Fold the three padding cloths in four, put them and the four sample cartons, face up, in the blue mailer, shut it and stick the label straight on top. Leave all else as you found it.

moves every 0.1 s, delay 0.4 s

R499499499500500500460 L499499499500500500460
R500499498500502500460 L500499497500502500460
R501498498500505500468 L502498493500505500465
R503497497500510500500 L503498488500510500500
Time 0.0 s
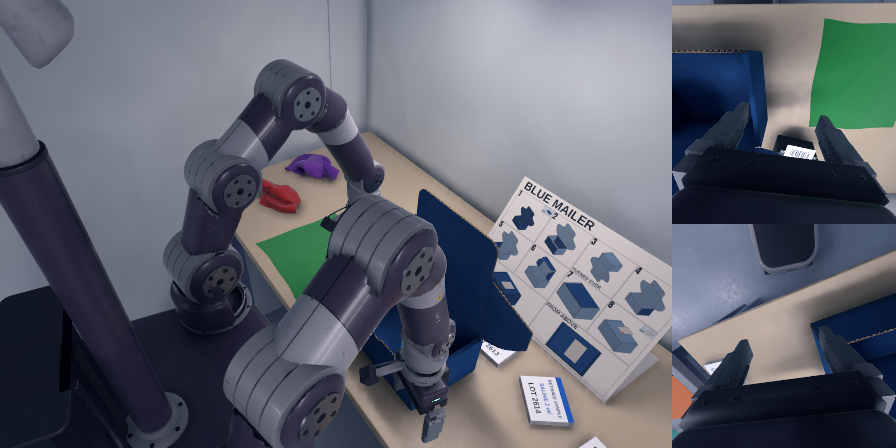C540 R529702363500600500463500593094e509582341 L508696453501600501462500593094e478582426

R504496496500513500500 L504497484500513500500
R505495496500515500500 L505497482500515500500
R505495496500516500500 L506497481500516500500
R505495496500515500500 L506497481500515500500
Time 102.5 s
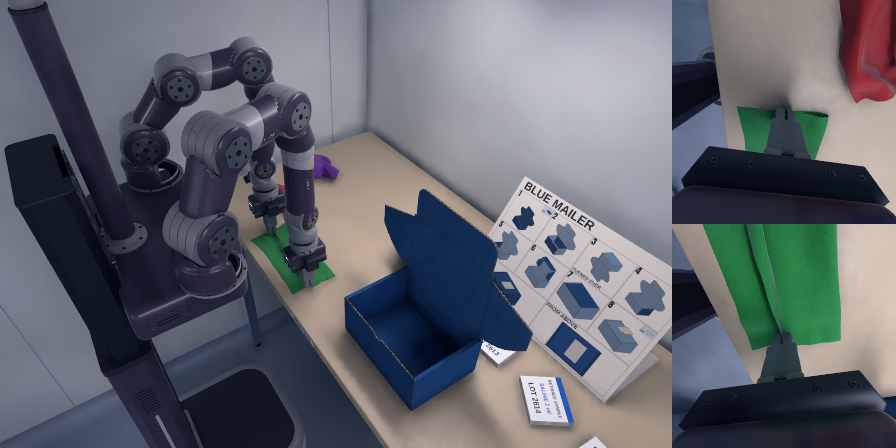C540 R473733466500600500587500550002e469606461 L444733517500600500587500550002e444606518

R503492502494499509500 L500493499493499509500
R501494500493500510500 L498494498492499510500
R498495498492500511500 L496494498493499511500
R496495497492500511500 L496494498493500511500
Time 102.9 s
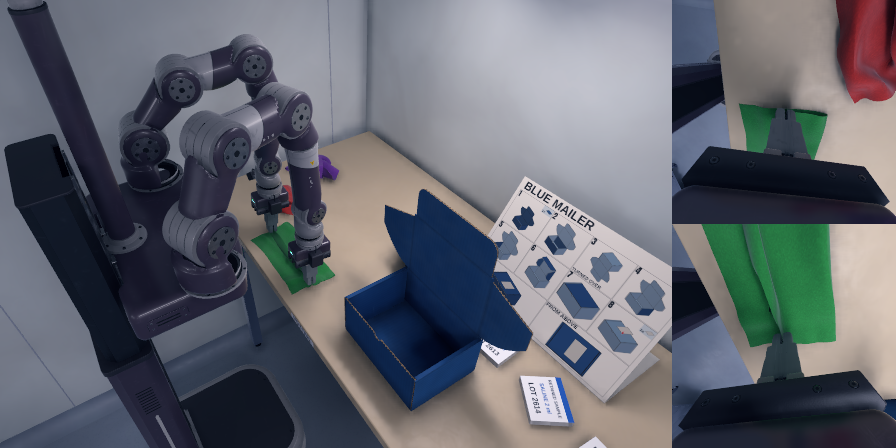C540 R474731467493600496586508550002e470606459 L444731518493600497586507550002e445604518

R496495497493500511500 L496495497492500511500
R496495498493500511500 L497496497492500511500
R497497498493500511500 L497497498493500510500
R498501498494500509500 L497500499494500509500
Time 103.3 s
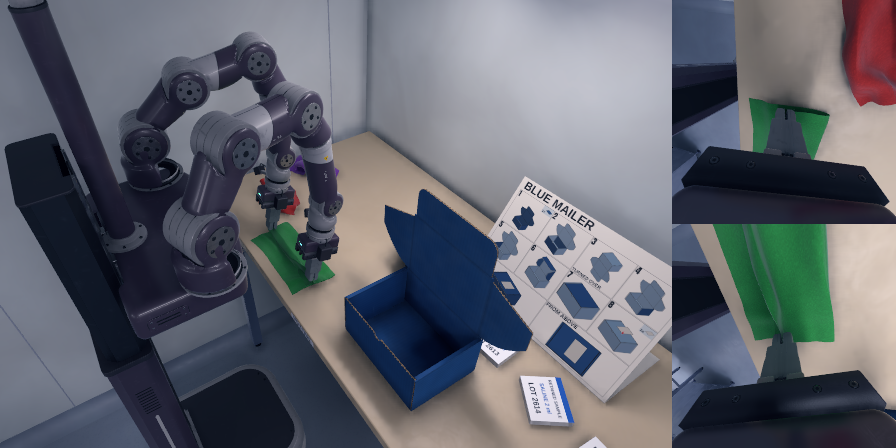C540 R475728468478596486583526549002e475606461 L444728517478597486583526549002e446604521

R499504499496500506500 L499504499496500506500
R500507500497500504500 L500507500498500504500
R501508501 L502509501
R504508502501500498500 L504509502501500498500
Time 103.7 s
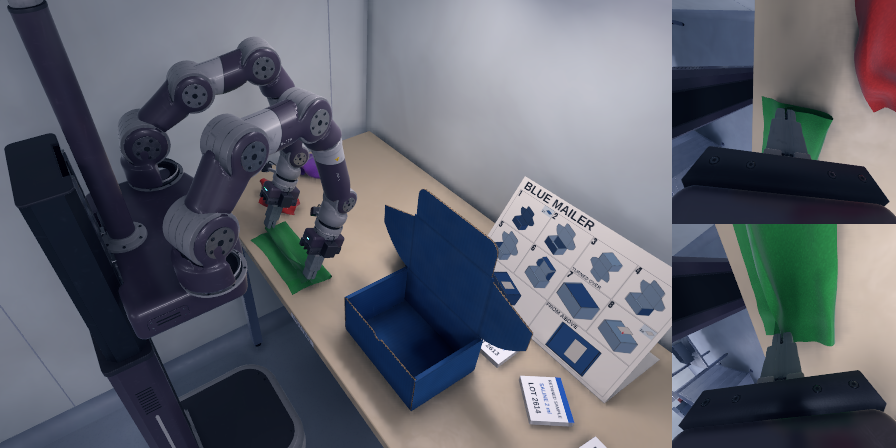C540 R474726467462589475577545546002e479611463 L442727516462589476577545545002e448608523

R506508504503500496500 L505507503502500496500
R505506503503500496500 L505505504502500496500
R503503502502500497500 L504504503502500497500
R502501501
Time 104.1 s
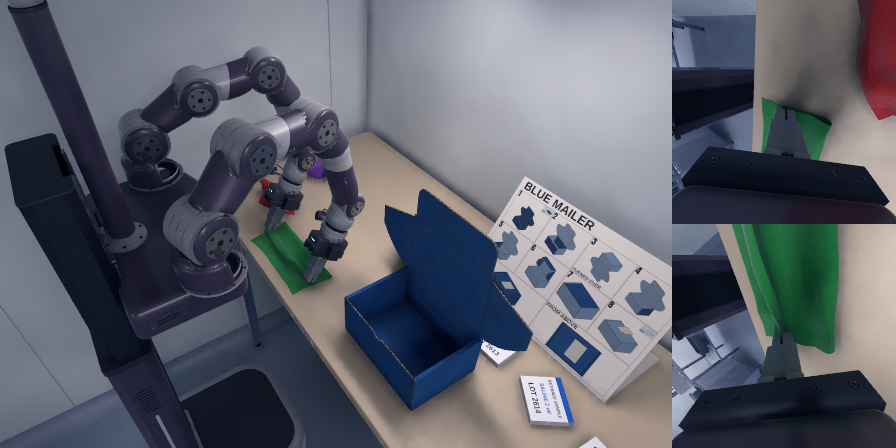C540 R474729467456585471573553543002e481617464 L443730517456585472573552543002e450614524

L500500500501500499500
hold
hold
R498499499502500498500 L498499498501499498500
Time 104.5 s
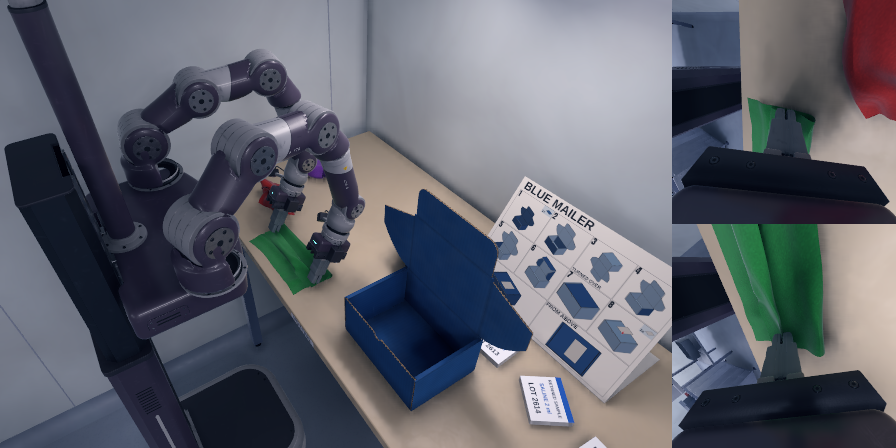C540 R476732469460588474576547545002e481618464 L445732518460588474576548544002e450616525

R498499499504499496500 L497499497503499496500
R497499499505499493500 L495498496505499494500
R497499498506499492500 L495498496506499492500
R497499498507498491500 L494499496506498492500
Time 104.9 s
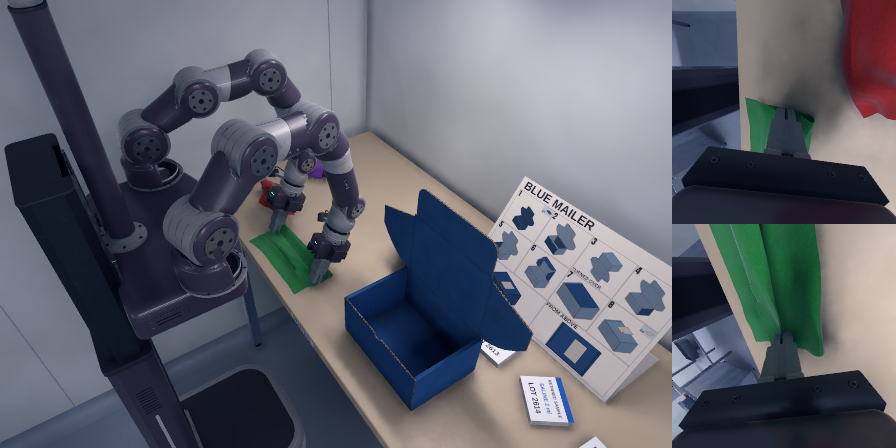C540 R477732469460588474576547545002e481618464 L445733518461588475576547545002e450615524

R497499498507498490500 L495499496507498491500
R497499498508499490500 L495500495507499490500
R497500498508499489500 L496500496508499489500
R497500498508499489500 L496500497508499488500
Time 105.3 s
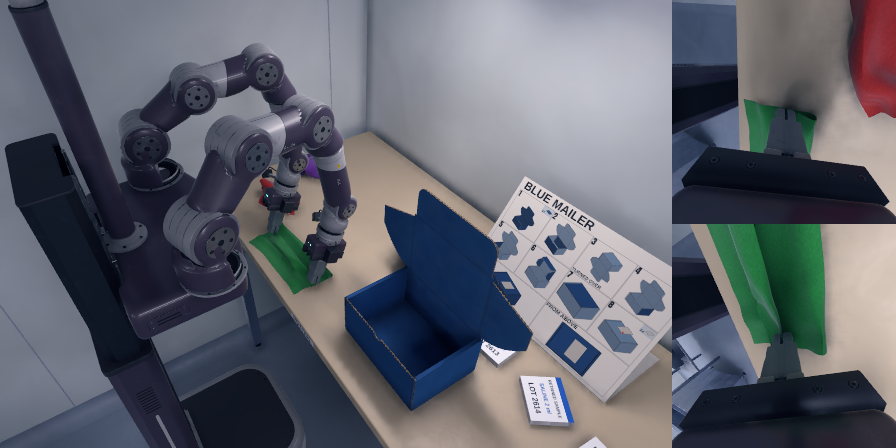C540 R476732469469593480579537549002e479613463 L444732517469593480579536549002e449611523

R497500498508499489500 L495500498508499489500
R497500498506499491500 L494500498506500492500
R497500498504499493500 L494500497504500494500
R499500499503500496500 L497501498503499496500
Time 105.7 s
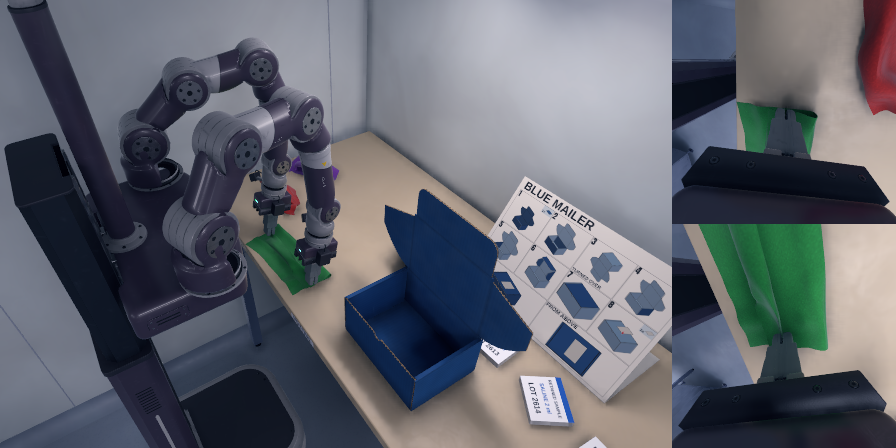C540 R475733468485598490582518554002e474608462 L442733515485598490582519554002e447607520

hold
hold
hold
hold
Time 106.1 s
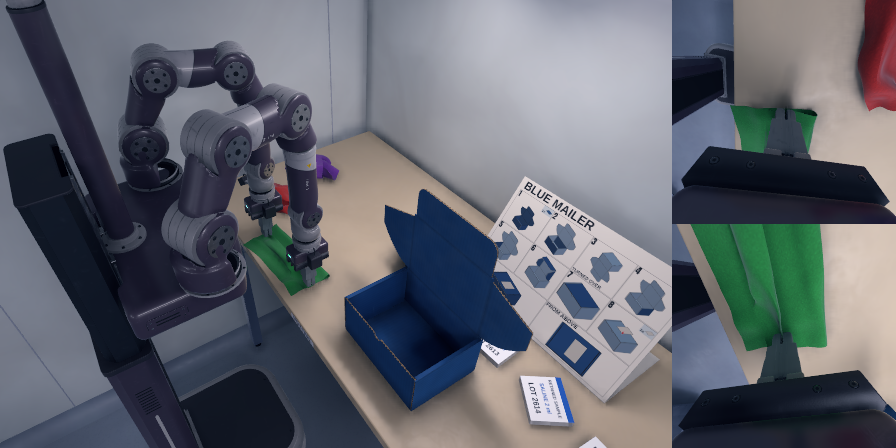C540 R474733467499600499583501556002e469607461 L440733515499600499583502555002e434607513

hold
R499500499
R499501499 L499500499
hold
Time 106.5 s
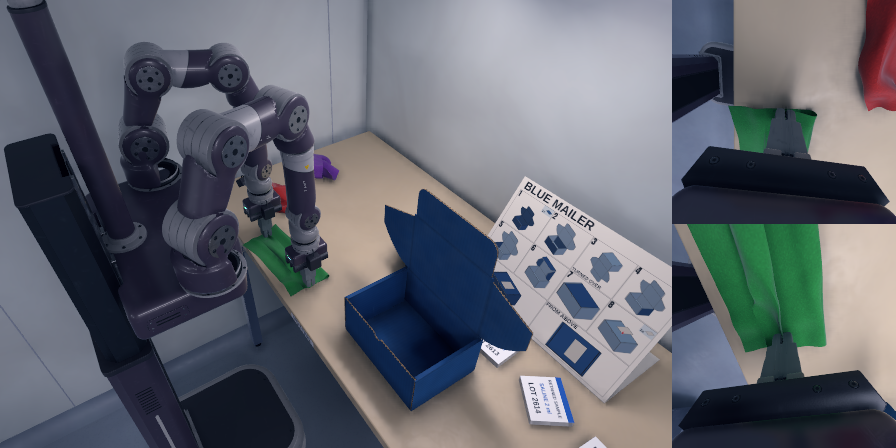C540 R474733467500600500583500556002e468607459 L440733515500600500583500556002e432607512

L499500499
R499500499 L499500499
hold
hold
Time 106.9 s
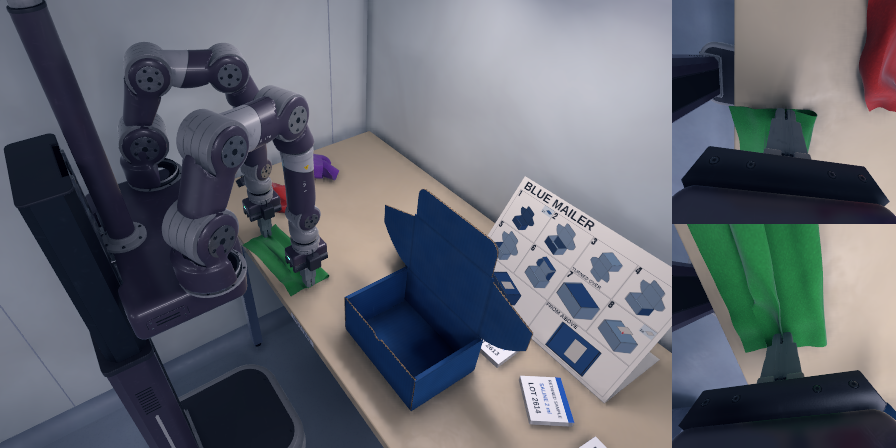C540 R474733467500600500583500556002e468607459 L440733515500600500583500556002e432607512

R500500500500500499540 L499500499500500500540
R500500500500500499540 L499500500500500500540
R499499499500500500539 L500499500500500500536
R499499499
hold
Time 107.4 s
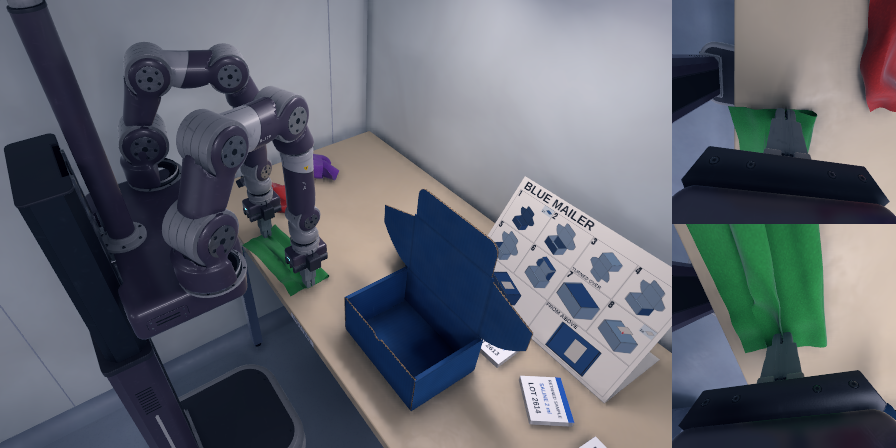C540 R474733467500600500583500556002e468607459 L440733515500600500583500556002e432607511

R499500499 L499500499
R499501499
L499501500
R500500500
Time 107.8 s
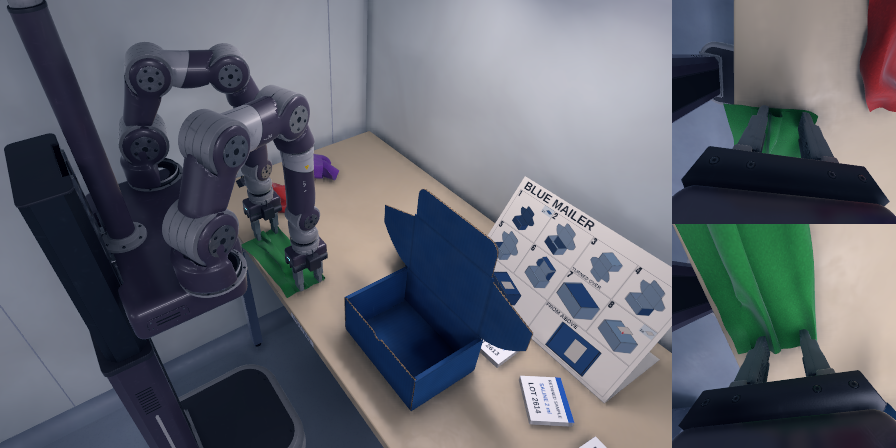C540 R474733467500600500583499556044e468607460 L440733515500600500583500556044e432607512

R500501500
hold
hold
R499499499 L499499499
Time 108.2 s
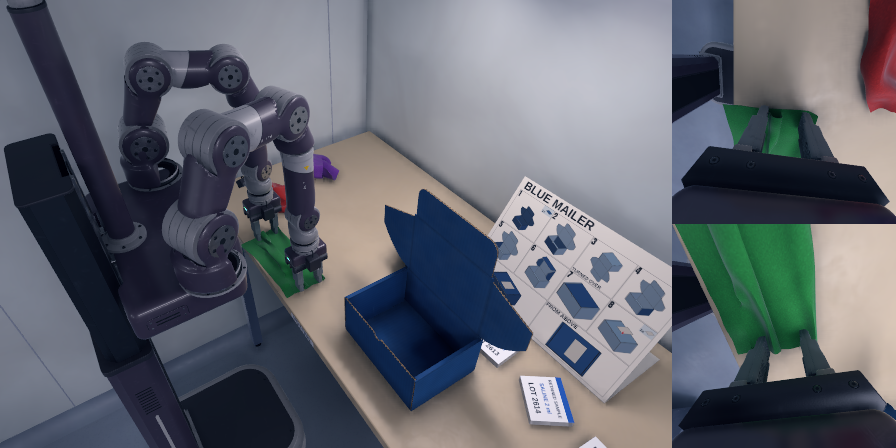C540 R474734467500600500583499556044e468608460 L440734515500600500583500556044e432608512

R499498498 L499498499500501500500
R497497497 L498497498
R496496497 L496497497
R495497496500500500500 L495498496
R494500496 L495499496
R495500497 L496500497
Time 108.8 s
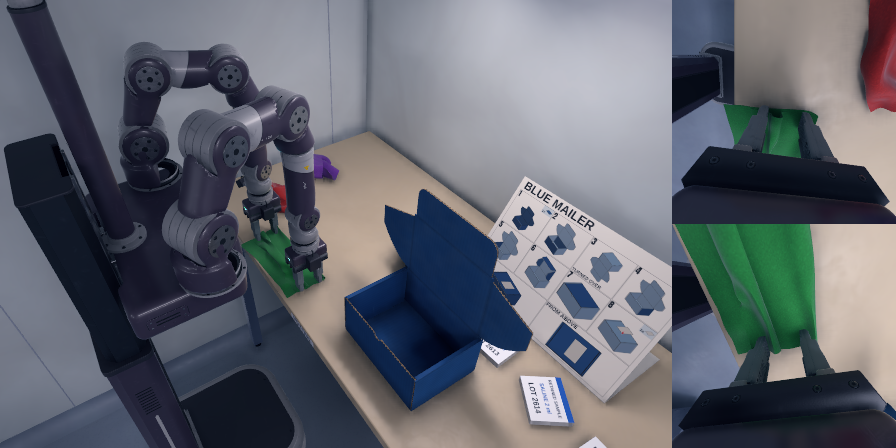C540 R474734467500600500583500556044e468607460 L440734515500600500583500555044e432607512

R496500497 L497500498
hold
L499499499
hold
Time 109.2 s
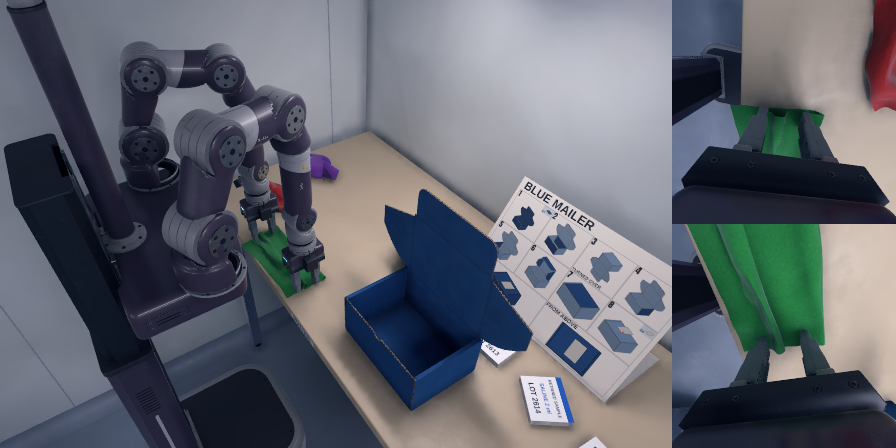C540 R472733466500600500583500556044e466607459 L438733514500600500583500555044e430607510

hold
R499499499500500500497 L499500499500500499497
hold
R499499499500500500497 L499499500500500500497
hold
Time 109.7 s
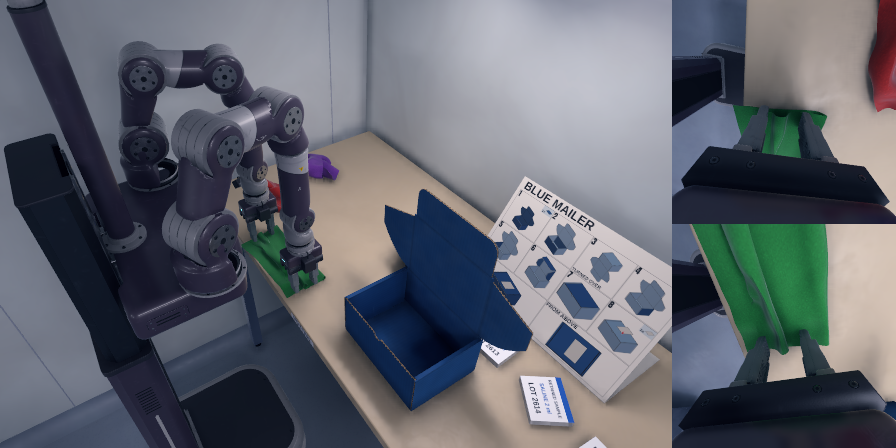C540 R471733465500600500583500556044e465607458 L438733513500600500583500555044e430607510

R500500500500500500497 L500499499501500500497
hold
R499499499500500500497 L499500499500500500497
hold
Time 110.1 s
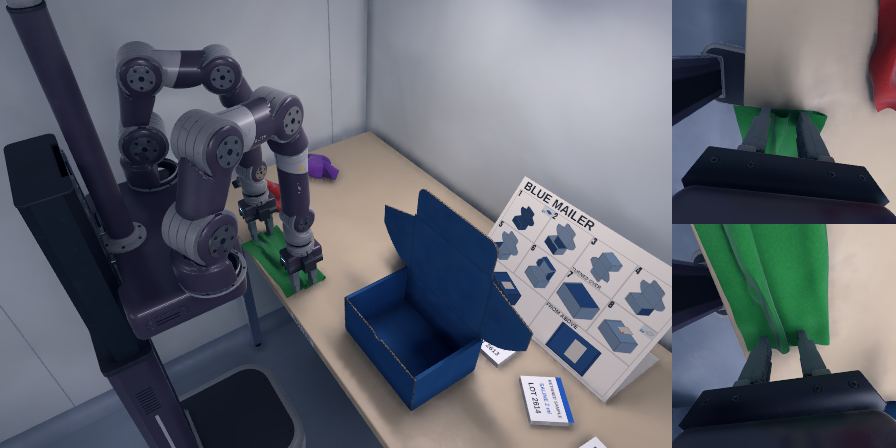C540 R471733465500600500583500556038e465607458 L438733513500600500583500555038e429607510

R499499499500500500497 L499499500500500500497
hold
R500500500500500500497 L500499499500500500497
hold
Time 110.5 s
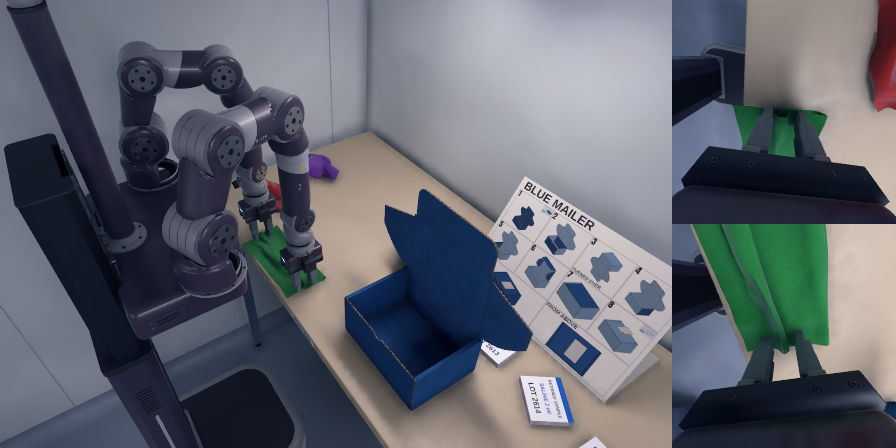C540 R471733465500600500583500556032e466607458 L438733513500600500583500555032e429607510

R499499499500500500497 L499500499500500500497
hold
R499499499500500500497 L499499500500500500497
hold
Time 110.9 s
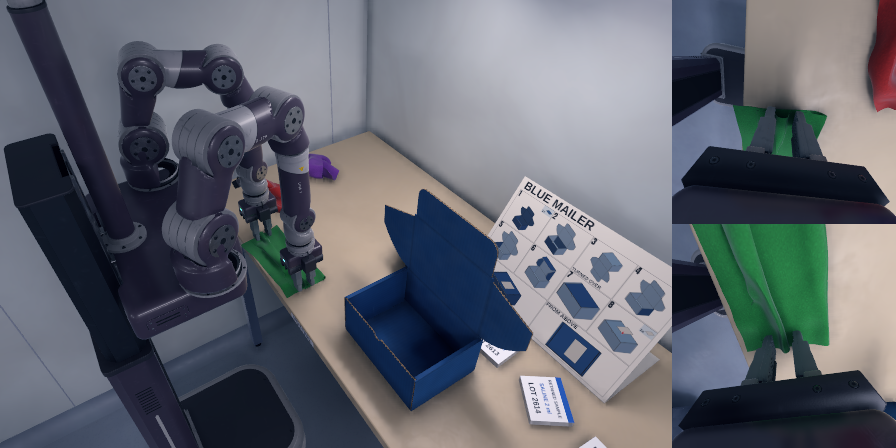C540 R471733465500600500583500556026e466607458 L438733513500600500583500555026e429607510

R500499499500500500497 L500499499500500500497
hold
R499500500501500500497 L499499499500500500497
R499500500
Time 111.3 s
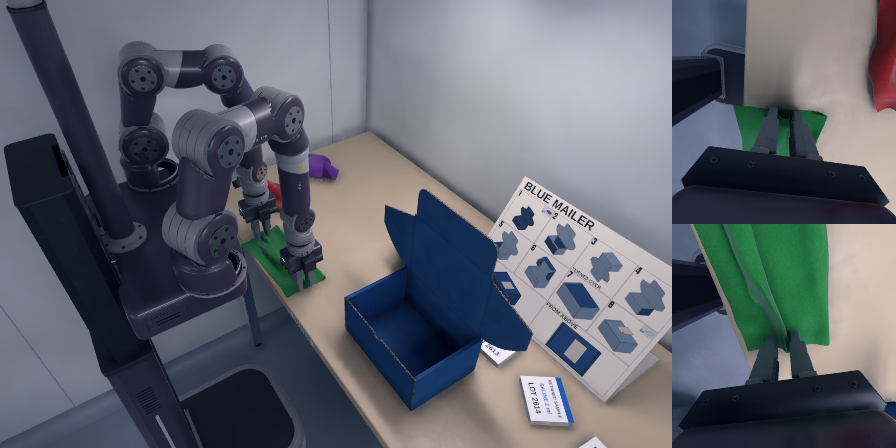C540 R471733465500600500583500556020e466607458 L438733513500600500583500555020e429607510

R499499499500500499497 L499499499500500500497
hold
R500500500500500500497 L500500500500500500497
hold
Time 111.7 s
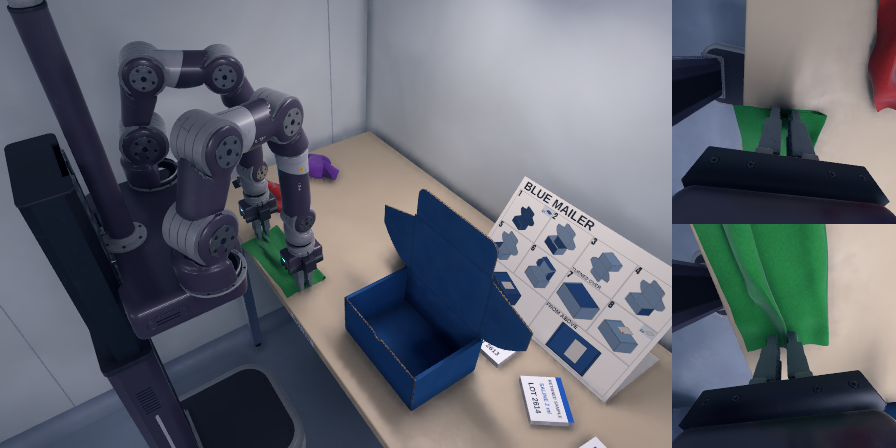C540 R471733465499600500583500556014e465607457 L438733513500600500583500555014e430607510

R499499499500500500497
hold
hold
hold
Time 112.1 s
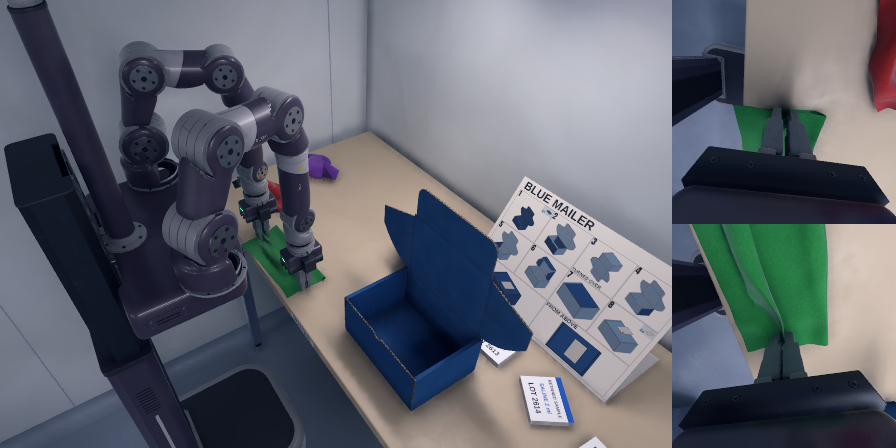C540 R471733465500600500583500555006e465607458 L438733513500600500583500555010e430607510

hold
hold
hold
hold
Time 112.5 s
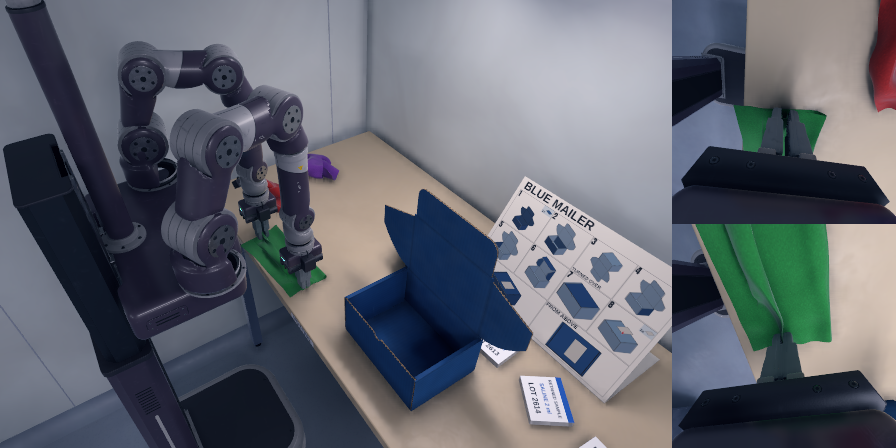C540 R471732465500600500583500555002e465606458 L438733513500600500583500555010e430607510

R500501499 L499498500
R499499499 L499496499
R498497498500499500500 L498495498500499499500
R497496497500498500500 L496495497501498499500
R496497497 L493496496501498500500
R496498497500498500500 L493498495
R497499497500498500500 L493499495500499500500
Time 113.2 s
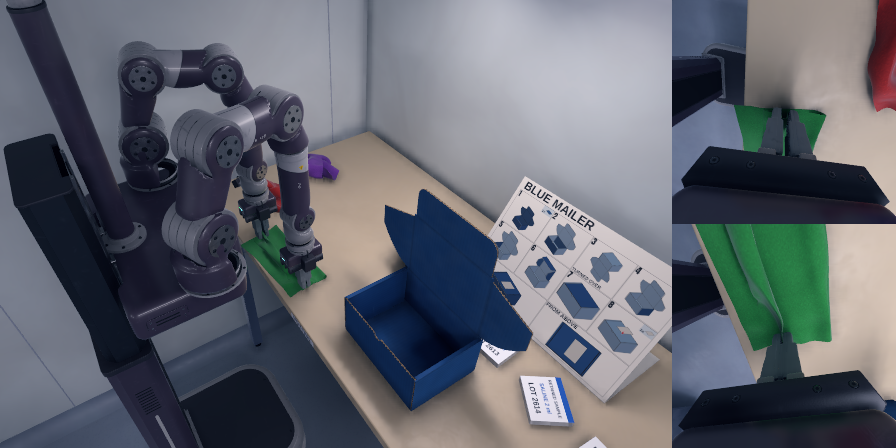C540 R471732465500600500583500555002e465606458 L438732513500600500583500555010e429606510

R497499497500498500500 L493499495500498500500
R496499497 L493500495500498500500
R496499497500499500500 L493500495500498500500
R496500497500498500500 L493500495499498500500
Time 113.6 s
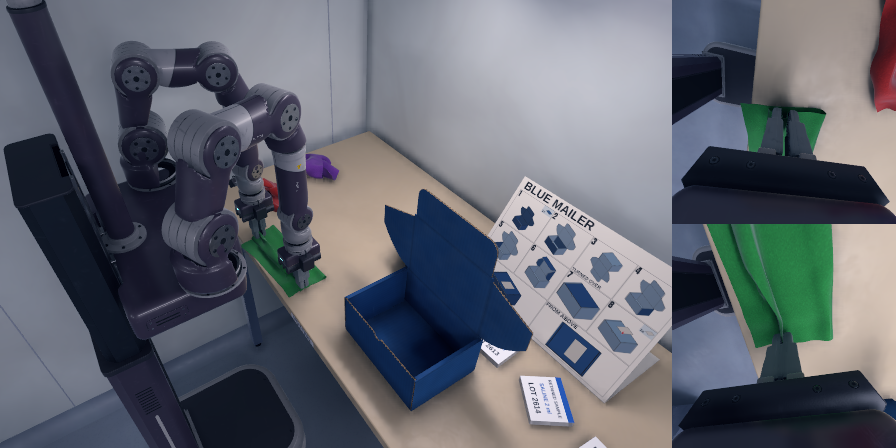C540 R469731464500600500582500558002e464605457 L435731512500600501582499557010e427605508

R496501497500498500500 L494501495
R496501498 L495502496500499500500
R497501498500499500500 L497501497
L498500498
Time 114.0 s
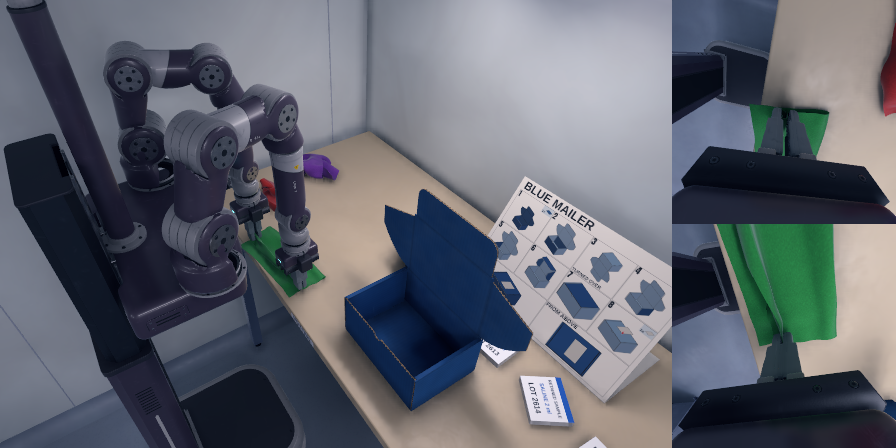C540 R468731463500600500580500560002e463605456 L433731510501600501580499560010e424605506

hold
hold
R499500500500500500526 L500500499500500500518
hold
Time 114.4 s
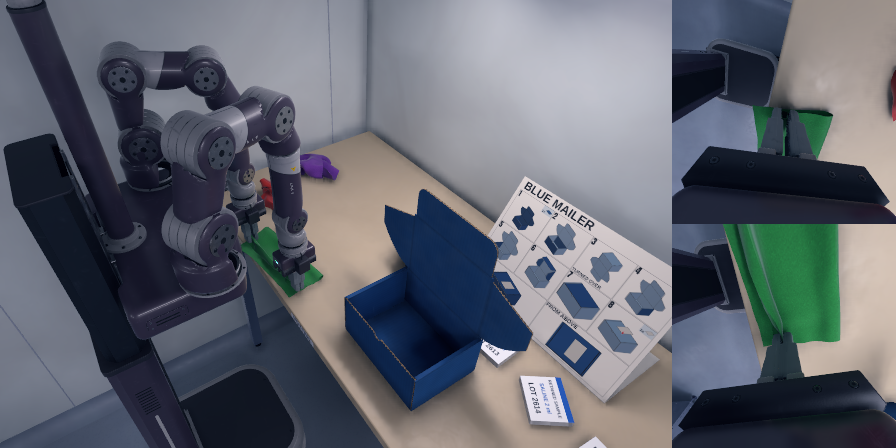C540 R467732463500600500579500561002e462605455 L431732508501600500579499561010e422606505

R500499499
R500499499 L499499500
hold
hold
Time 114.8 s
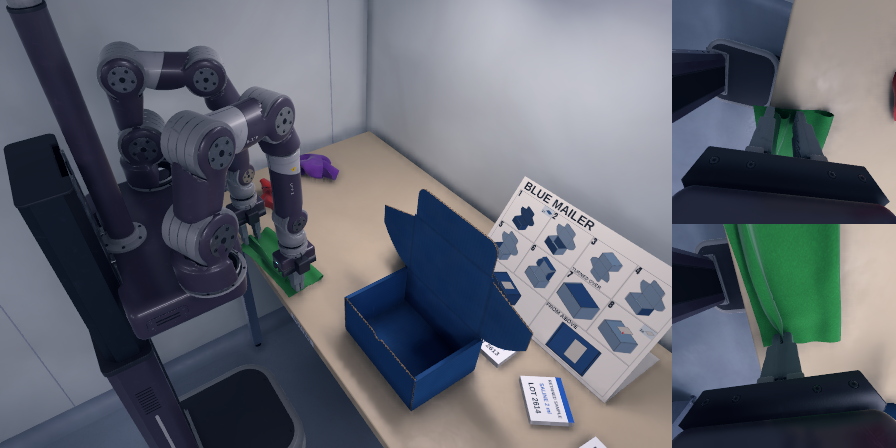C540 R467732463500600500579500562002e462606455 L431732508501600500579500561027e421606505

hold
hold
hold
hold
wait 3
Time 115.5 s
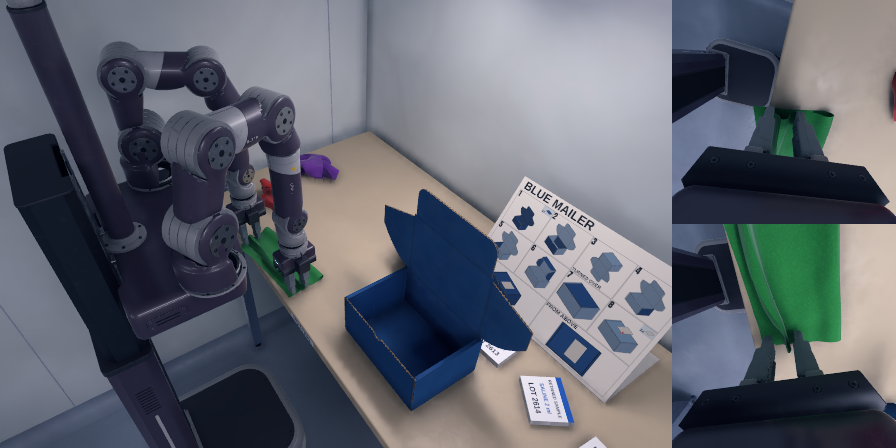C540 R467732463500600500579500562028e462606455 L431732508500600500579500561028e421606505

hold
R499489499 L500490499
R499479500 L501478500500499500500
R500471501500498500500 L502469501500498500500
R500467501500495500500 L503464503500498501500
R499471504500490500500 L504467507500496501500e475474494
R499478508499485500500 L504473510500494501500
R498481511499483500500 L501471519502493501500
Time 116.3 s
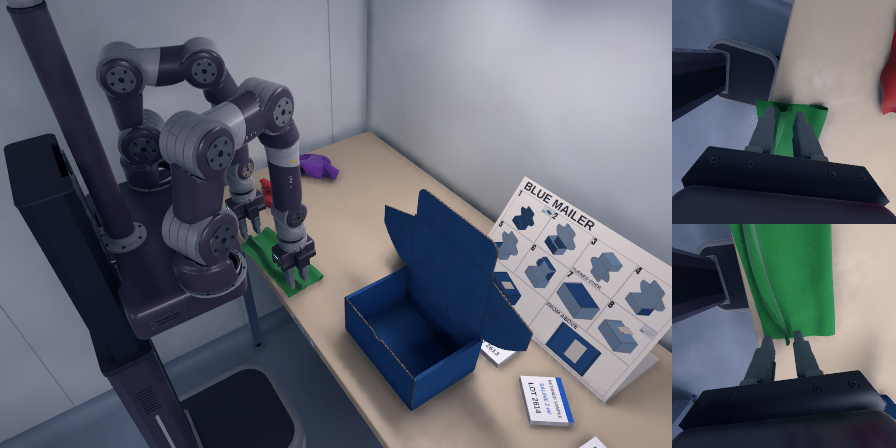C540 R467725463500600500578500562028e462601455 L431726508501600500579499562028e422601505

R497483514500483500500 L503474520501493501500
R498486516500483500500 L504479519500494501500
R499487517500483500500 L505480520500494500500
R498488517500484500500 L504482520501493500500
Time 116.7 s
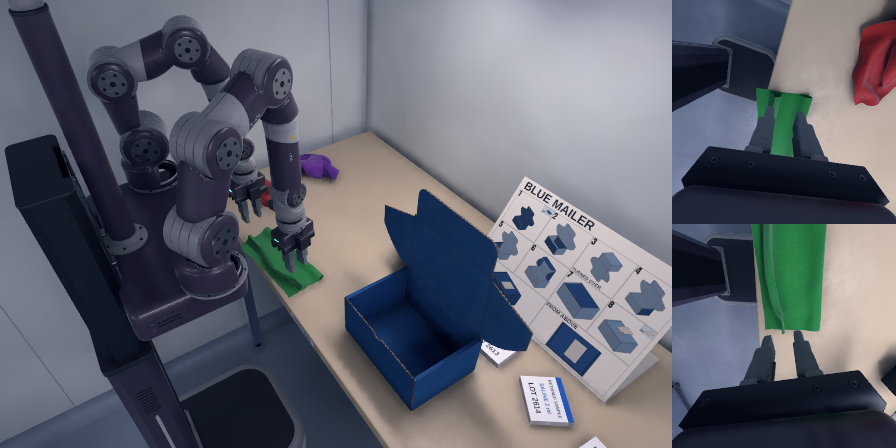C540 R467714465500600500567500575028e462588457 L433712512500600500574500567028e415590504

R497490517500484500500 L503484520501493501500
R497492516500483500500 L502486520500494501500
R497494515500483500500 L502487519500494500500
R497496513500484500500 L502489516501493500500
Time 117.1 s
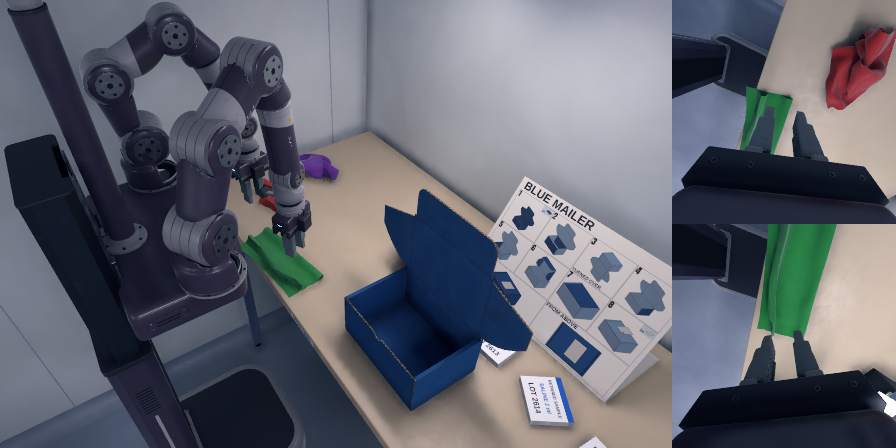C540 R466707473500600500545500589028e458583457 L435702521501600500568500574028e408583506

R496497510500484500500 L501490515501492500500
R496497509500484500500 L500490514500491500500
R496497509500484501500 L500490514500490500500
R497497509500484501500 L500491514501491500500
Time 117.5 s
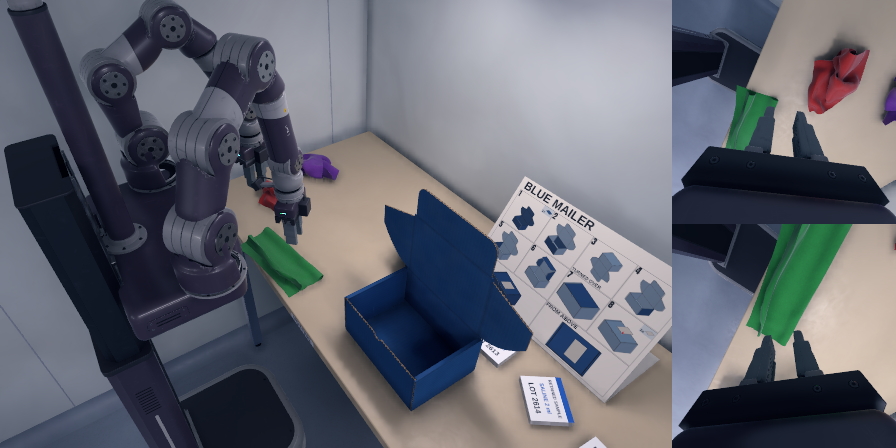C540 R465704480500600500521500598028e455582458 L436697530500600500560500580028e406581508

R497497509500484500500 L500492514501491501500
R497498509501484500500 L501492514500491500500
R497498508501484500500 L500492513500491500500
R496498507500484500500 L499493513501491500500
